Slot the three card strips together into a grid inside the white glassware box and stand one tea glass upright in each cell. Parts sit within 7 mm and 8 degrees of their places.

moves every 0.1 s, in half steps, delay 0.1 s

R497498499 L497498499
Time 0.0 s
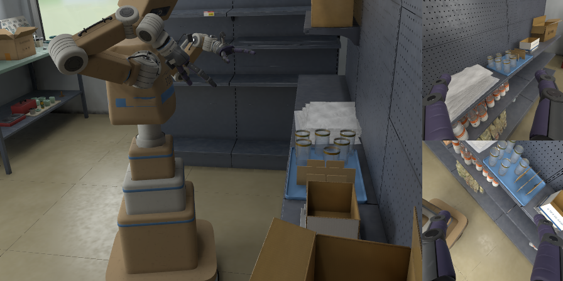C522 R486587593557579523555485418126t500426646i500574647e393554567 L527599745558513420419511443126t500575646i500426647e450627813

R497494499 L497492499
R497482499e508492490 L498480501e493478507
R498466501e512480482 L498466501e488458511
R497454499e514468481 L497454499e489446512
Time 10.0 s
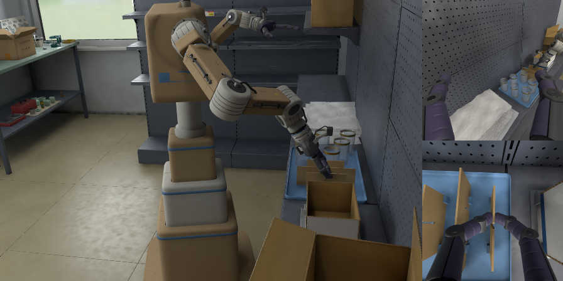C522 R585655561553584488478500402000t500494645i500507646e508582531 L572571719558513420419511442126t500575646i500426647e490593791

R499416498
R498400494
R497400485501502502500e520454494
R493410458499508503500e509436484
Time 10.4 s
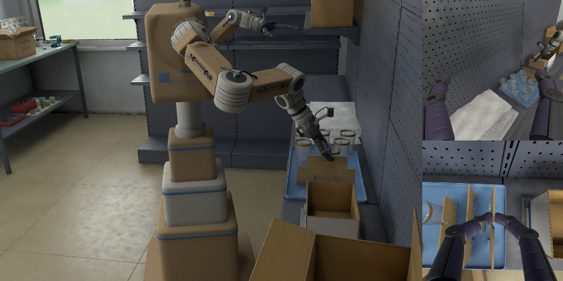C522 R585636560554584488478500402000t500494645i500507646e510574529 L572571719558513420419511442126t500575646i500426647e490593791

R487430431498516501500e489438481
R483460412498520501500
R483484400498520501500
R481494394498520501500
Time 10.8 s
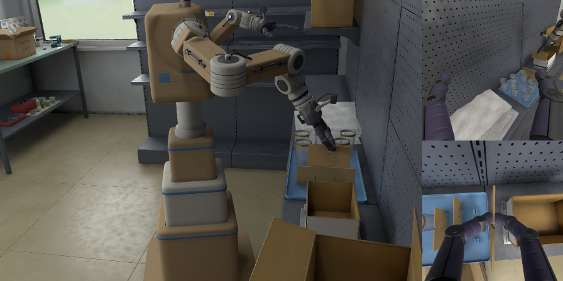C522 R582627542551584481466499406000t500494645i500507646e504563524 L572571719558513420419511443126t500575646i500426647e490593792

R480496397498522501500
R482496396498522501500
R483496398498522501500
R482496399497520499500
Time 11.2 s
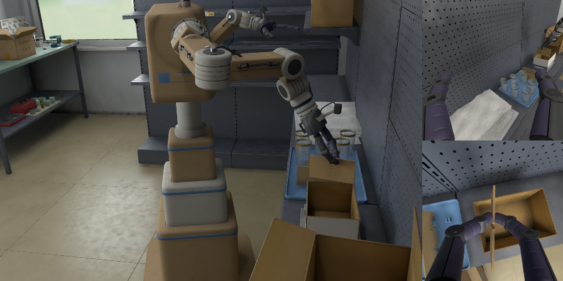C522 R578627519546584472451498413000t500494645i500507646e496558521 L572571719558513420419511442126t500575646i500426647e490593792

R482496406497520499500
R486496423497516499500
R489496445497512499500
R492496471 L497498502
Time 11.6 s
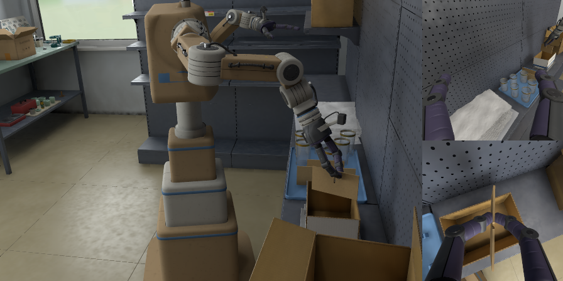C522 R575627502542584466441497419000t500494645i500507646e493556521 L572571719558513420419511442126t500575646i500426647e490593792

R495496493
hold
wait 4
R499498503
hold
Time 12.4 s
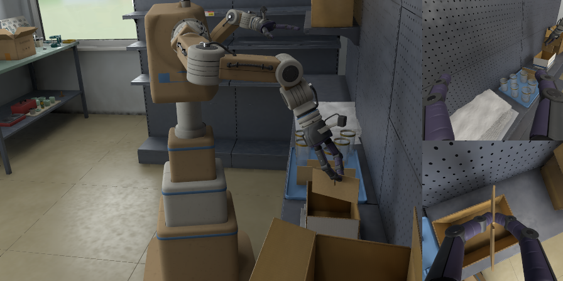C522 R575627501542584465440496420000t500494645i500507646e493556521 L572571719558513420419511442126t500575646i500426647e490593792

hold
R497496502
hold
R495506503498502501500
R492524506497504502500
R492538506497502502500
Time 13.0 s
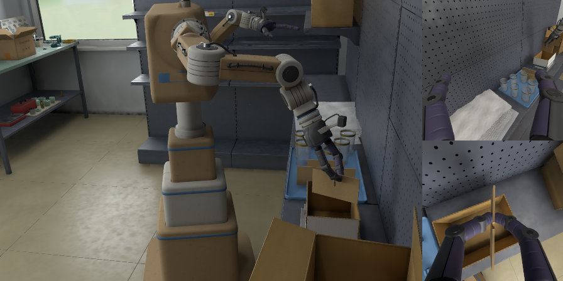C522 R575629502541584464440496420000t500494645i500507646e494557521 L572571719558513420419511442126t500575646i500426647e490593792

R493544505498494501500
R495546503500484500500
R497548502500474500500
R497546502500468500500
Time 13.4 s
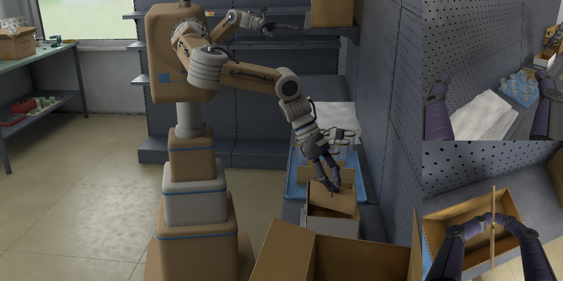C522 R574639502542584466446494416000t500494645i500507646e493558521 L572571719558513420419511442126t500575646i500426647e490593792

R497544502499466498500
R497546502499466498500
R496546501500468500500
R497540499502474499500
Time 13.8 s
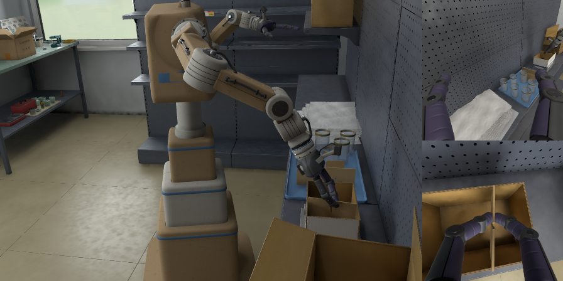C522 R574650503549584477467493406000t500494645i500507646e493561521 L572571719558513420419511442126t500575646i500426647e490593792

R498532501501484497500
R497522502499492498500
R497514502
R499506503
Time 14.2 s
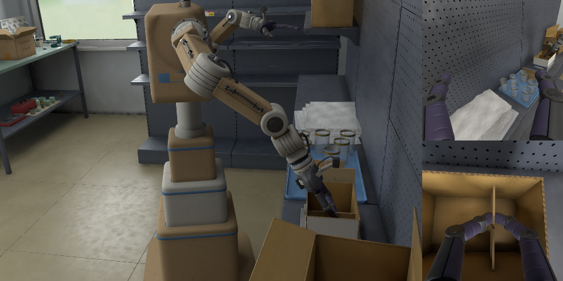C522 R574657503552584483478494403000t500494645i500507646e494564522 L572571719558513420419511442126t500575646i500426647e490593792

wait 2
Rt500516492i500475486
Rt500505497i500491496
Rt500499500i500501500
Rt500497500i500503500
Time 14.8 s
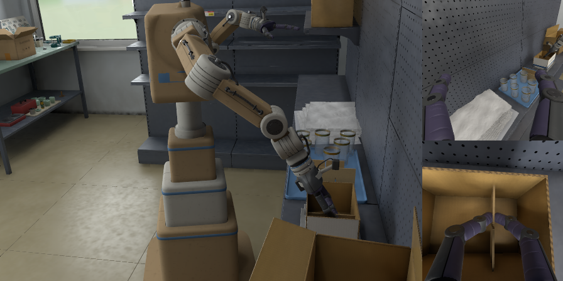C522 R574658503552584483478494403000t500493645i500509646e494564522 L572571719558513420419511442126t500575646i500426647e490593792

Rt500497500i500503500
hold
Rt500498500
Rt500498500
